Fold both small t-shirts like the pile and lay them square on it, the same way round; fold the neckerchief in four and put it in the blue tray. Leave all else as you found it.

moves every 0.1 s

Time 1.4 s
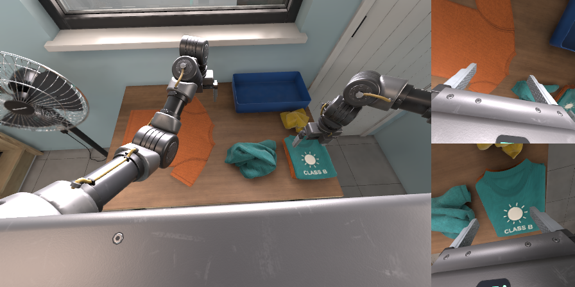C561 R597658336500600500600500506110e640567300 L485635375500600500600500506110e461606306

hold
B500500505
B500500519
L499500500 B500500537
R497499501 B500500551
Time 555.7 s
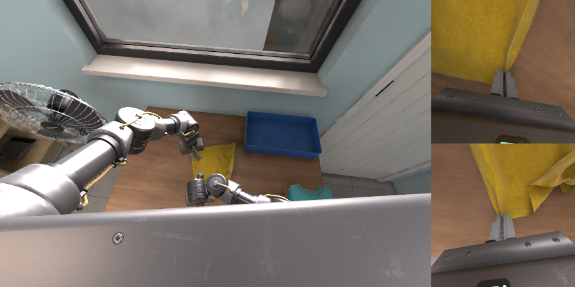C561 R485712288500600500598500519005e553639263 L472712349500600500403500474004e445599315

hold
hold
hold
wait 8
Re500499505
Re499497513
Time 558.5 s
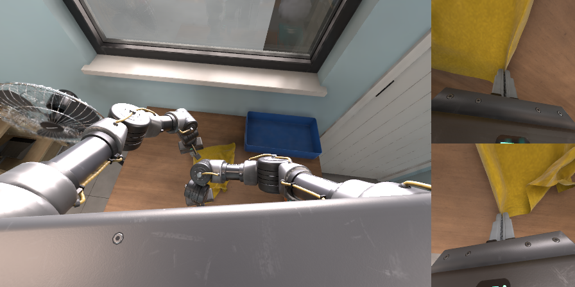C561 R485709288499600500598501521002e547625294 L472709348500600500404500472002e441596316

R514476503501490502500e515491518 L493476497499490499500
R519473505501487502500e519487524 L489473496498487498500
R522470507501485502500e519480530 L488470494497486498500
R522469507501484502500e517473535 L488468493497485498500
R521468507500484502500e515467536 L489468492497485498500
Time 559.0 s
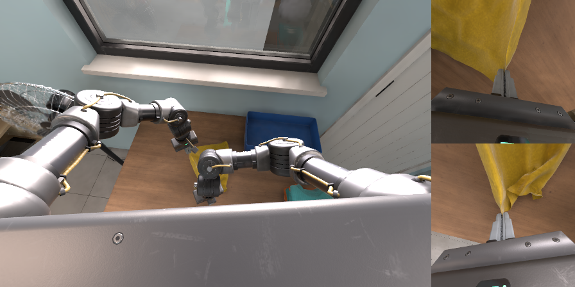C561 R494695291495600503591504542002e556617307 L467695345503600497412501452002e425587320

R519468508500483502500e513463537 L490467491497484497500
R519468509501483502500e512460536 L490468490497484498500
R518469510501484502500e511457534 L490469489497484498500
R518469511501484502500e512454532 L491470489497485498500
R517470512500483502500e514456527 L491471488497485498500
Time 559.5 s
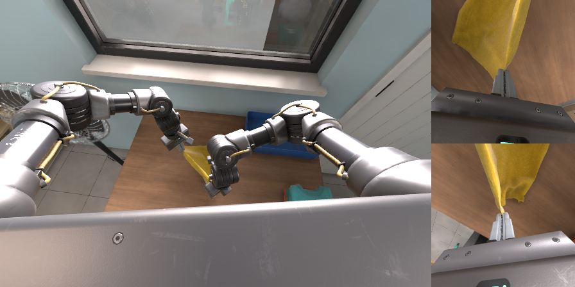C561 R504679296490599503575506566002e562596324 L462678341508600495429502430002e409580320

R516470513500483502500e516456524 L492471487497484498500
R515471513501483503500e518458520 L492471486497484498500
R515471513501483503500 L493471486497484498500
R514472514501484503500 L495472485497484498500
R512472515501484503500 L496473484497484498500
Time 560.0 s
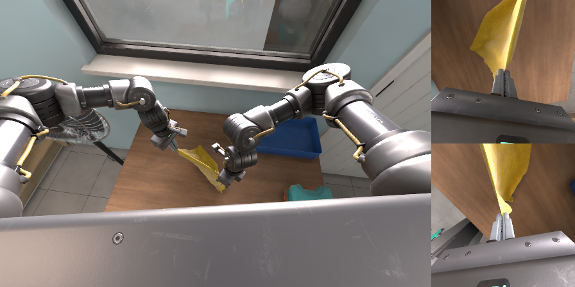C561 R512663303484599500552508585002e572577333 L458663334514599494451501413002e397574317

R512473516501484502500 L497473484497485497500
R511473517501483502500 L497473484497485497500
R510473516501483503500 L497473484497484498500e485483496
R509473517502483503500 L498473483497484498500e486475498
R508474517502484503500 L499473483497484498500e487478497
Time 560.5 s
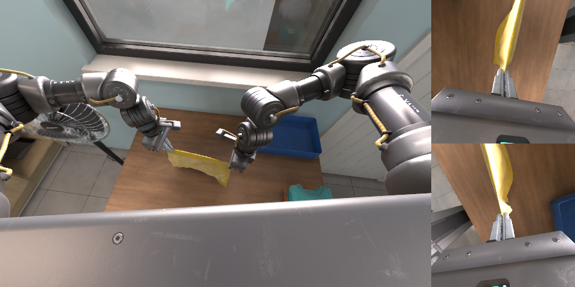C561 R517650311480598498524507597002e585565335 L457650326520598494477499403002e388566314

R506475517501485502500 L500475483497485498500e489484496
R505476515501485502500 L501477484497486498500
R504479514501487502500 L501480486498488498500
R503483512501489502500 L501483488498490499500
R503487509500492501500 L502487491499492499500
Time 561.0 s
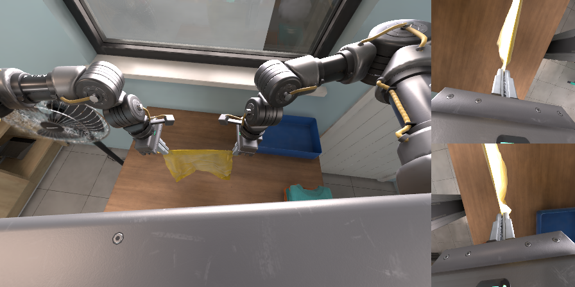C561 R519638318477597494500506600002e592555335 L457638318524597496500496400002e383560312

R502492506500494501500 L502491494499494499500
R501495504 L501495496
L500498498499499500500
R500499501501499500500
hold
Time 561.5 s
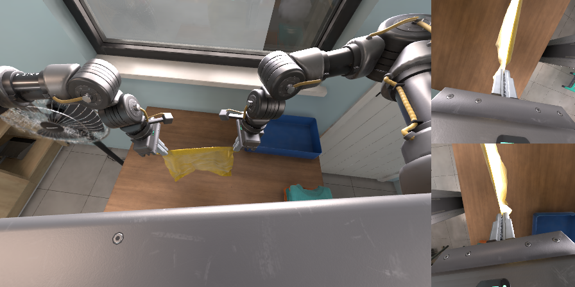C561 R519636320476597493494506600002e594553334 L458636316525597496506494400002e382559311

R501500500500500500500
R501500499
hold
hold
R500500500
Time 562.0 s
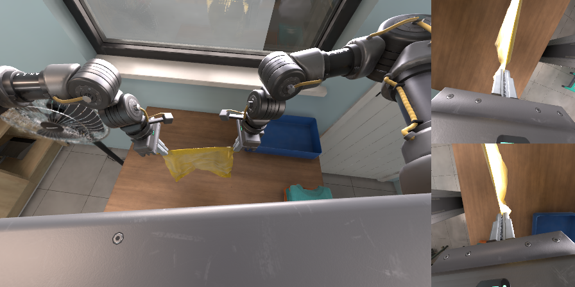C561 R520636320476597493495506600002e594553334 L458636316525597496506494400002e382559312

hold
hold
hold
hold
hold
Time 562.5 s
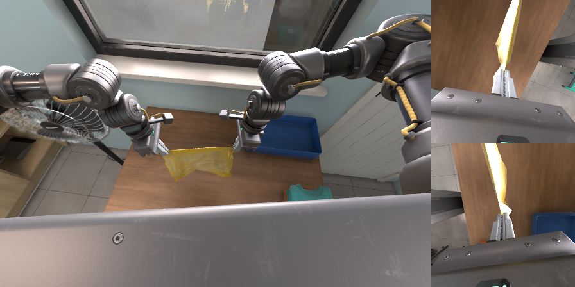C561 R520636320476597493495506600002e594553334 L458636316525597496506494400002e382559312

hold
hold
hold
R501502496499500500500 L501502496499500500500
R502505491497500500500e499500500 L502504492497500500500
R503508485494500500500e501505499 L503507486494499500500
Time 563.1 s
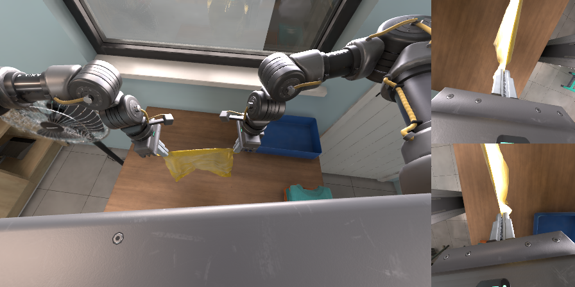C561 R520637319476597492495507600002e594553334 L458637315525597494506493400002e382559312

R504509481492499500500 L504509482493499500500
R504510480492499500500 L504511480492500500500
R504511480492500499500 L504511479492500500500
R504511479491500499500 L504510479491500500500
R504510479491500499500 L504510480491500500500
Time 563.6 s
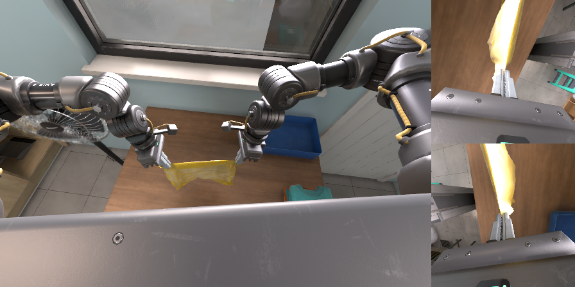C561 R522642309477595478494521598002e595559333 L460642305525595481506479402002e384565312

R504508483493500500500 L504508484492500499500
R503506488494500500500 L503506488494500499500
R502503493 L501503493
hold
hold
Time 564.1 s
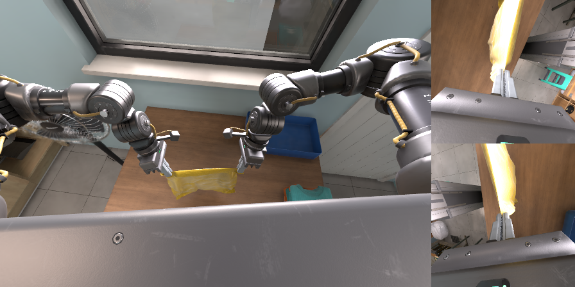C561 R523645303478593470494529595002e596563332 L461645300526593473506471405002e385568311

hold
hold
hold
R500502501 L500502501
R500505503 L500504503
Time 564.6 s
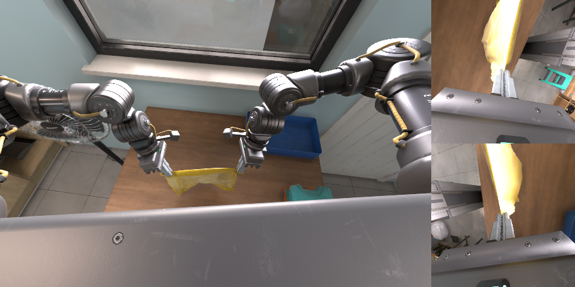C561 R523645304478593470494529595002e596563332 L461645300526593473506471405002e385568311

R500509506501500500500 L500509505501500500500
R499513509502500500500 L500514508502500501500
R499518513503500500500 L499519513503500501500
R499522517504500500500 L499522517504500500500
R499523521505500501500 L499523520505500500500
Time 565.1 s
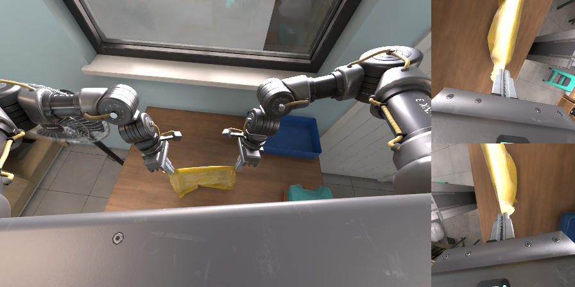C561 R523653309478594473494526596002e595567332 L461653305525594476506474404002e386573311

R498523524506500501500 L498523523506500500500
R499523525506500500500e495507500 L498523525506500500500
R499522525506500500500 L498522526506500501500
R498521526506500500500 L499522526506500501500e507506502
R499522526506500500500 L499521526506500500500e506506501
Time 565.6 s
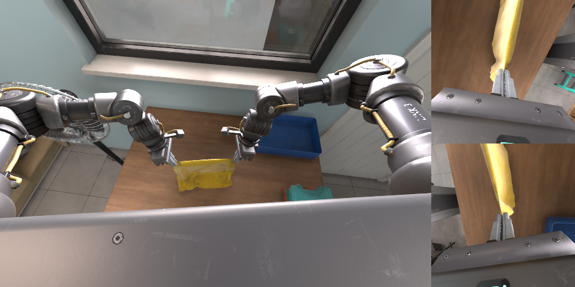C561 R522664322477596483494517598002e593572331 L461664318525596485506483402002e389577311

R499522526506500501500 L499521526506500500500e506508500
R499522526506500501500 L498522526507499500500e506510500
R499522526506500500500 L498522526507499501500
R499522526507500500500 L498522526507500500500
R499521527507500500500 L499521527507500500500
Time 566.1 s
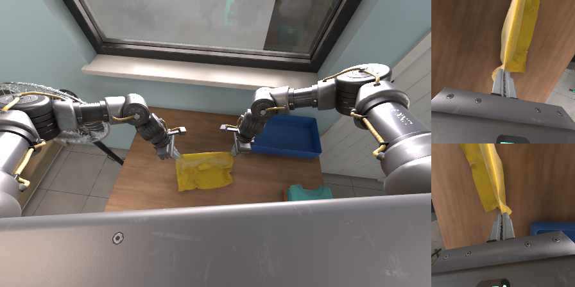C561 R521675335477597492494507600002e590577331 L460675331524597496506494400002e392582311

R498521526506500501500 L499521527506500500500
R498521527506500501500 L499521527506500501500
R499521527507500500500 L498521527506500501500
R499521527507500500500 L499521526507500500500
R499520527506500500500 L498520526507499500500
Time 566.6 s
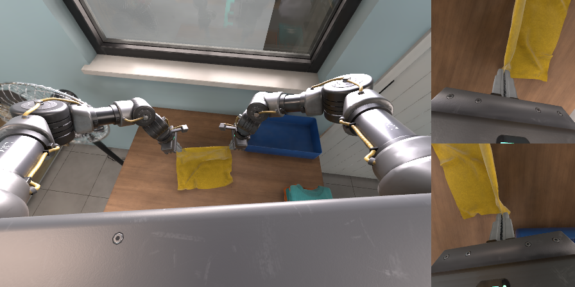C561 R520686348476597502493496600002e584583329 L459686344524597505506504400002e398587312

R499519526506500501500e487509498 L498519526506499500500
R498517524506500501500 L499518524505500500500
R499515520505501500500 L499515521505500501500
R500513516504501500500 L499512517504500501500
R500508511503500500500 L499508511503500500500
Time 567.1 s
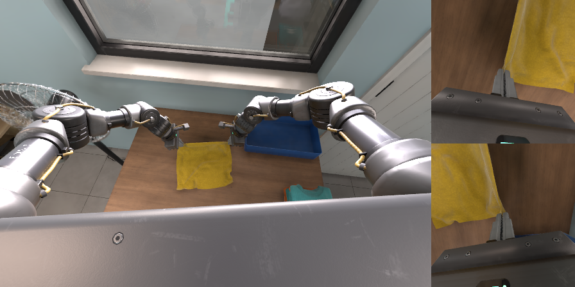C561 R519695359475596510494489599002e578588328 L458695355523596513506512401002e405592312

R499504506 L500505506
R499501503501500500500
R500500501 L500500501
R501500500
hold
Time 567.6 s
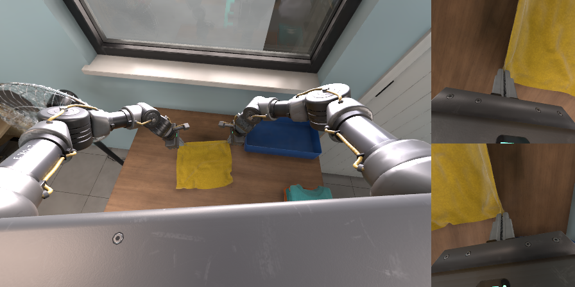C561 R519696362475596512494486599002e577589328 L458696358523596515506514401002e406593312

hold
hold
R500499498 L500499499
R500499497 L500498497
R500497495 L500497495501500501500
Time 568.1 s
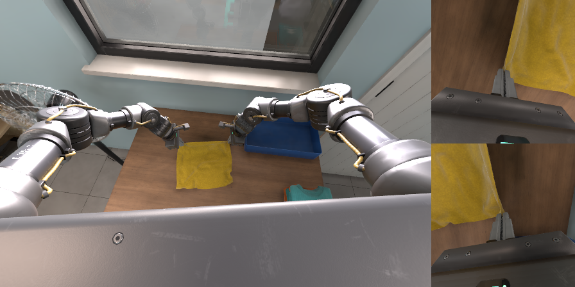C561 R519696361475596512494486599002e578589328 L458696357523596515506514401002e406593312

R500496492500500499500 L500496492
R500495489 L500495489500500501500
R500494486500500499500 L500494486500499501500
R500493483500500498500 L500493484e490495499
R500494482 L500494481500500501500
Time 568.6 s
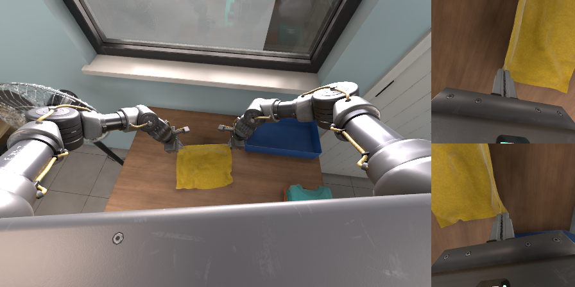C561 R519693354477597512494486599002e581588328 L458693351521596516507515401002e401591311

R500495481500500498500 L500495481499500502500
R500496481 L499497480
R500497481499501498500e501498501 L500497481499500502500
R500498481499501498500 L500498480498500502500
R500498480499500497500 L500498480498500503500
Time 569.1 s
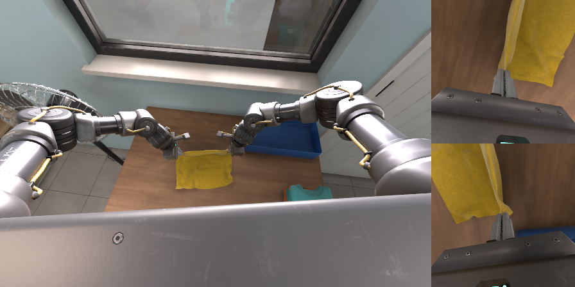C561 R519691345481597512494487599002e583587328 L458691341518597514506513401002e398591310

R500499480498500497500 L500499480
R500499481498500497500 L500499480498500502500
R500500481498500497500 L500500481498499503500
R500502481499500497500 L500502481498499503500
R500505481499500497500 L500504481498500503500
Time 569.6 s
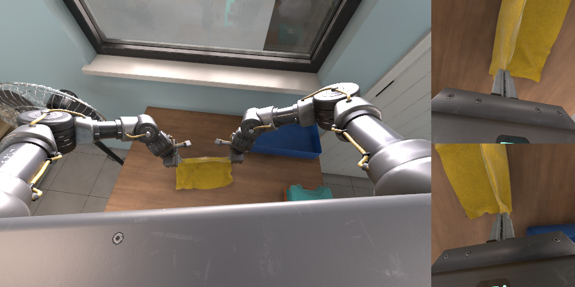C561 R520692335486599509494490599002e582588328 L458692331513599511507510401002e397592308

R500507481498500497500 L500507481498500503500
R500508481498500497500e491506499 L501508482498500503500
R500509482499501497500e490506499 L501509482498500503500e507505500
R500509484499501496500 L500509484498500503500
R500511484498500496500 L500511485498500503500
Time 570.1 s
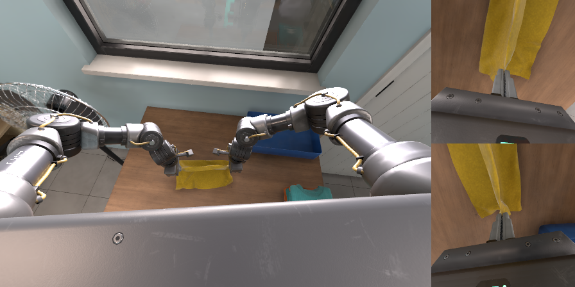C561 R520696327491599507494493600002e578592327 L458695323509599508506507400002e399595308

R500512485497500497500 L500512485497500503500
R501512486497500498500 L500512487497499503500
R500512488498500498500 L500512488498500503500
R500511491499500498500 L501511490499500502500
R500509493499500498500 L500509493499500501500
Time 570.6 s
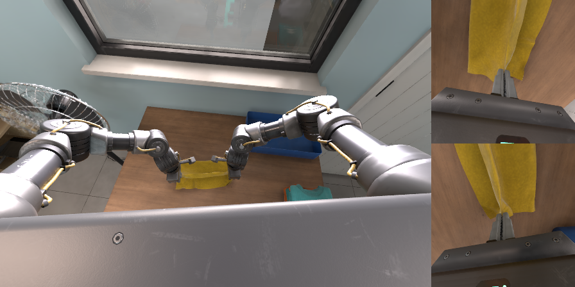C561 R520702320496600503494497600002e574596324 L458702316504600504506504400002e403599307

R500505495 L500506495499500501500
R500504497499500499500 L500504497
hold
hold
hold
R500500498 L500500499499500500500
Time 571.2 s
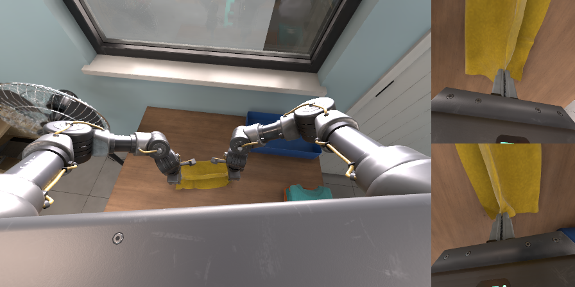C561 R520704319497600502494498600002e572598323 L458703315503600503506503400002e404601306

R500502497 L500502498
R500504495500500499500 L501504496499499501500
R501505494499500499500 L501506494499499501500
R501506494499500498500 L501506493498500502500
R501507495 L500507493
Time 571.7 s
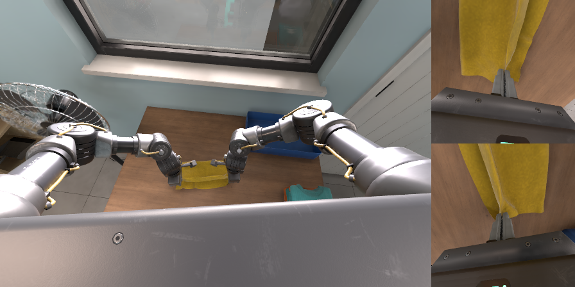C561 R520705317498600501494499600002e571599322 L459705313502600501506501400002e406602306

R500507495 L501507495499500501500
R500508495500500499500 L500508495
R500508495 L501508496
R500508496 L500508496
R500506498 L500506497
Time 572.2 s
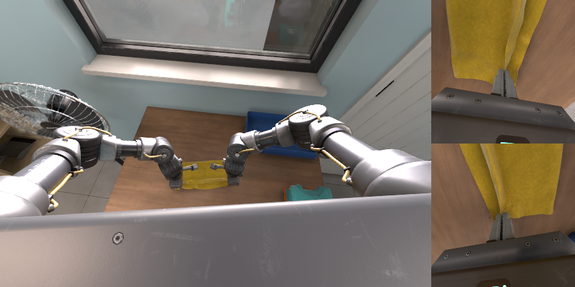C561 R520710314500600500494500600002e570602321 L459709311501600500506500400002e407605304

R500504498 L500504498
R500502499 L500502499
hold
hold
hold
R500501500 L500501500
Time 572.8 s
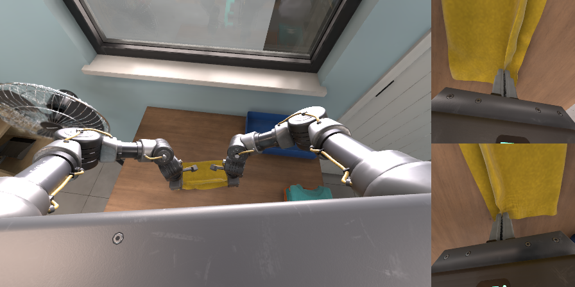C561 R520711314500600500494499600002e569603320 L459711310501600500506500400002e407605304

R501503499 L501502499
R501504499 L501503499
R501504499 L500503499
R500502499 L500503499
L500502499
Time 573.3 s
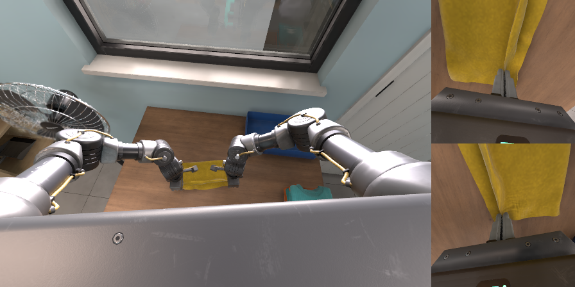C561 R520712314500600501494499600002e569604319 L459712310501600500506500400002e408606303

R500500499499500500510 L500501499500500501510
R500500498 L500501498
R500500497500500500513 L500501496499500500513
R500500497 L500500495
R500500497500500500503 L500500496500500500504
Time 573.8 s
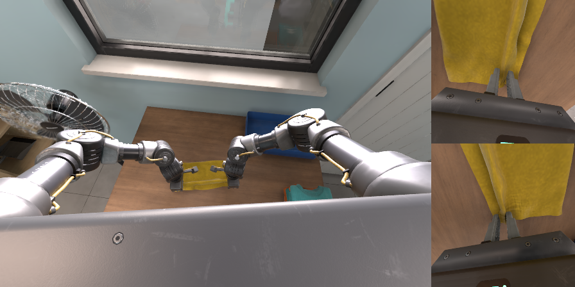C561 R520712312500600500494500600015e569604319 L459712309500600499506499400017e408607303

R500501497 L500501496
R500501497500500500504 L500501496500500500505
R500501497 L500500496
R500501497500500500503 L500501496500500500505
R500501497 L500501496
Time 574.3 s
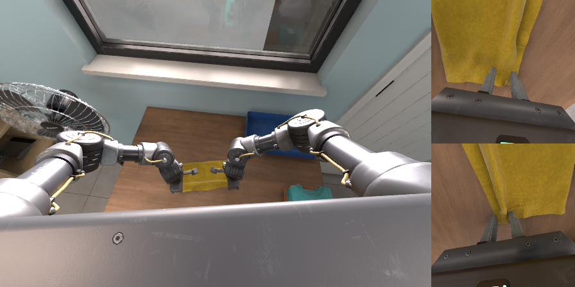C561 R520712311500600500494500600025e569605319 L459712307500600500506499400030e408607303

R500501497 L500501497
L500501498
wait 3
L500500500
R500499499 L500499500
R500497499 L500496500
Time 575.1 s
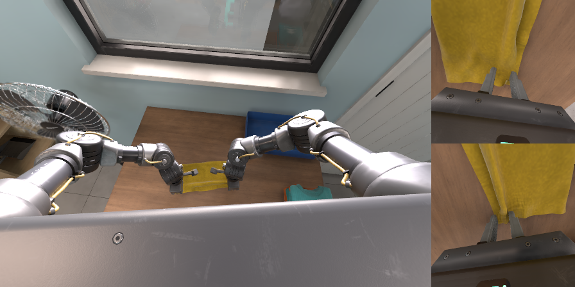C561 R520712310500600500494500600025e570605319 L459712306500600499506499400030e407607302

R500495500 L500494500
R500493500 L501492500
R500491500 L500491500
R500489500500501500500 L500490500500498500500
R501488501500504500503 L500490500500496500500
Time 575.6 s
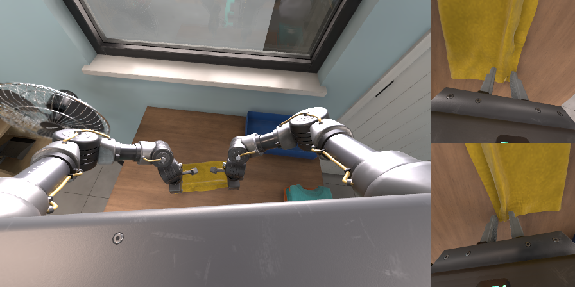C561 R520708310499600500495500600025e571603320 L459708306500600500507500400030e406606303

R504488501500509500500 L500491501500491500500
R507488501500515500500 L499492502500485500500
R511488502500518500500 L498492502500482500500
R514488503500519500500 L498493503500481500500
R517488504500519500500 L497494504500481500500
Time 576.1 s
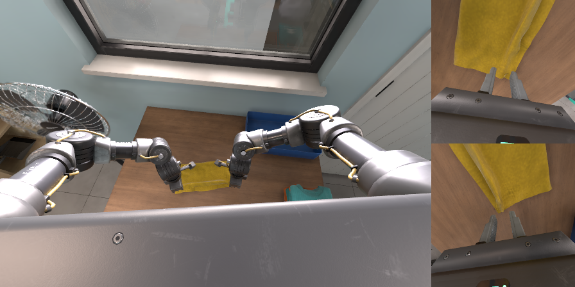C561 R524702311499600500519500598028e578601320 L459704307500600500532500405030e404605302

R519489505500519500500e520493501 L497495505500481500500
R521489506500519500500 L497495505500481500500
R522490506499519499503 L497496505500481500500
R521491505499519499500 L496497505500481500500e498499500
R520492505500518500500 L497498506500481500500
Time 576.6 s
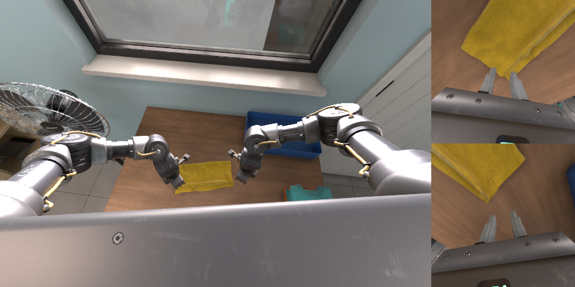C561 R535697314500600500551500586031e589598320 L457702309500600500561500421030e401606301

R519493505500519500500 L497499506500481500500
R518494505500519500500 L497499505500481500500
R517495505500520500500 L497500505500481500500
R518495505500520500500 L497500505500481500500
R518495506500520500500 L497500505500480500500
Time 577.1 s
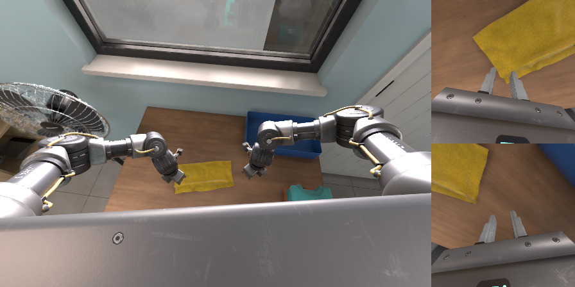C561 R544693317500600500577500564031e599597318 L455701312501600500584500446030e400607299

R518495505500519500500 L498500505500480500503
R518495505500519500500 L498500506500481500500
R519496505500519500500e517494495 L498500506500481500500
R518497506500519500500e516493496 L497500505500481500500
R518497506500519500500 L497500505500481500500
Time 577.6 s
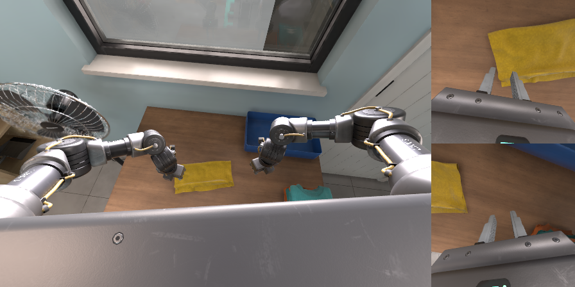C561 R553691320500600500594500535031e608594315 L454701315500600500597500478033e400608297

R516497506500517500500 L498500506500483500500
R515498505500515500500 L498500505500485500500
R513499504500512500500 L499500504500488500500
R510500503500510500500 L499500503500490500500
R506500502500507500500 L499500502500493500500e501498502
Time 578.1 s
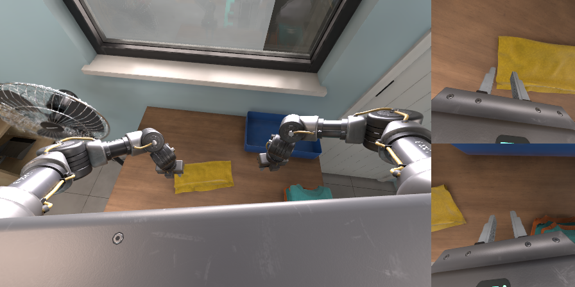C561 R560690322500600500599500510031e614593312 L453701318500600500600500503033e400609296

R503500502500504500500 L499500501500496500500
R501500501
hold
hold
L501502500500499500500
L503505499500498500497
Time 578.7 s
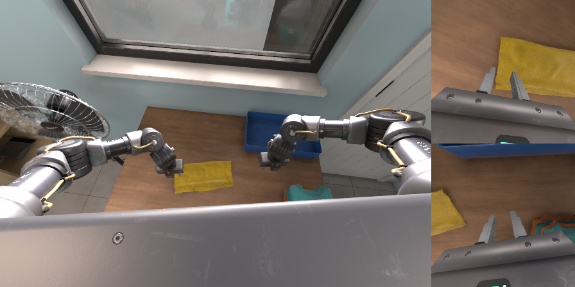C561 R561691323500600500600500507031e615593311 L453702318500600500600500507033e400609297

L505508499500497500500
L505510500500497501500
L504511500500497501500
L504512500500496500500
L503512500
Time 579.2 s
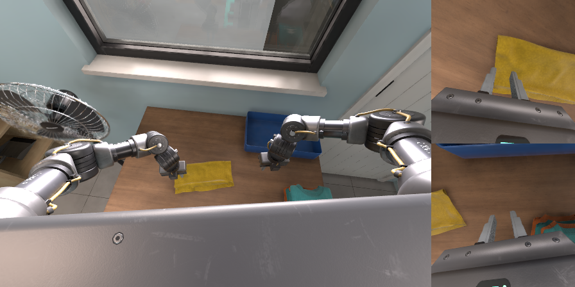C561 R561691323500600500600500507031e614593311 L455707318500600500599500512030e403612296

L502512500501498500500
L501510500501498500500
L501507500
L501504500
hold
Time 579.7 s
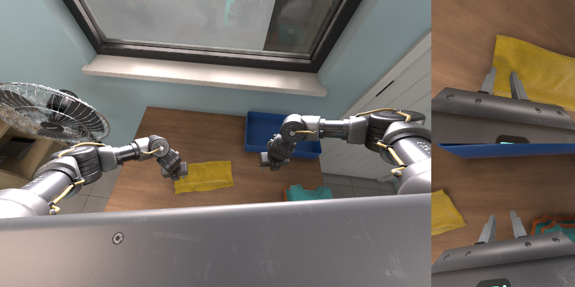C561 R561691323500600500600500507031e615593311 L456711318500600500599500515030e405614295

L500500500500500500497
L500499500500500500496
L500500500500500500509
L500500500
hold
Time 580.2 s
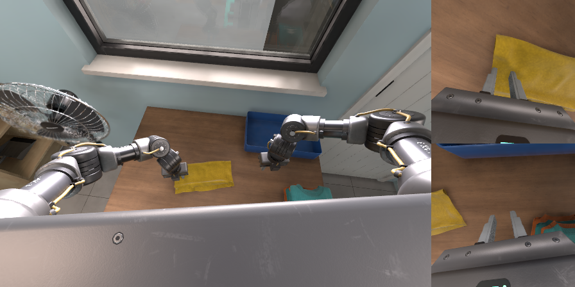C561 R561691323500600500600500507031e615593311 L456711318500600500599500515030e405614295

hold
hold
L500501500
L500502500
L500503499
L500503500
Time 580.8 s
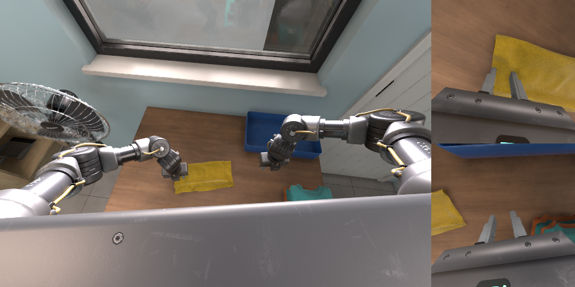C561 R561691323500600500600500507031e615593311 L456712318500600500599500515029e406614294

L500503500
L500504500
hold
L500503500500500500495
hold
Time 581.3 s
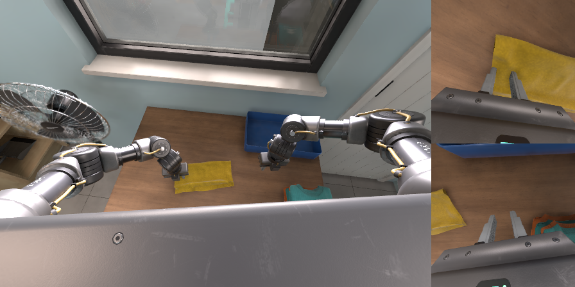C561 R561691323500600500600500507031e614593312 L456712318499600500599501515029e406614295

hold
hold
L499502499500500499496
hold
L500503500500500500497
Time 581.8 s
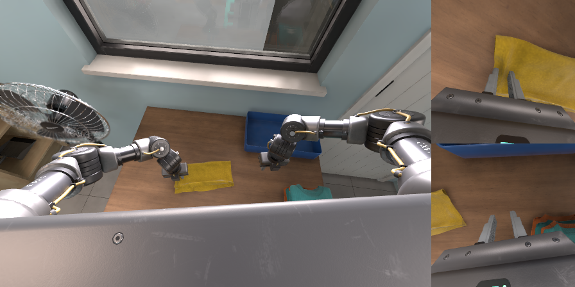C561 R561691323500600500600500507031e614593312 L456712318500600500599500515018e406614294

L500503500500500500490
L500503500500500500497
L500502499500500500505
hold
L500503499
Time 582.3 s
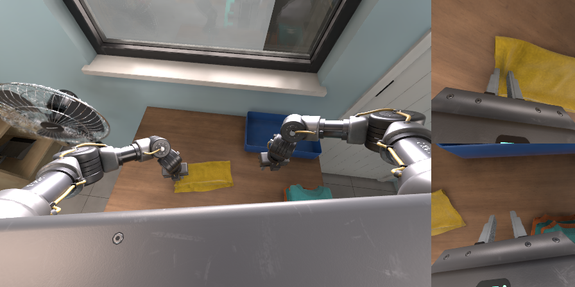C561 R561691323500600500600500507031e614593312 L456712318499600501599501514016e406614294

L499503499499499499496
hold
L499503499500500500500
hold
L500503500500500500496
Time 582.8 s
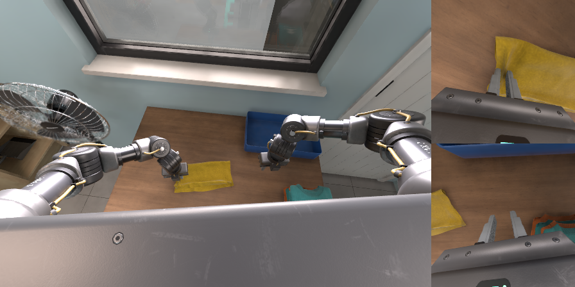C561 R561691323500600500600500507031e615593312 L456712318499600500599501515008e406614295

hold
L501502500500500500497
hold
L500503499
hold
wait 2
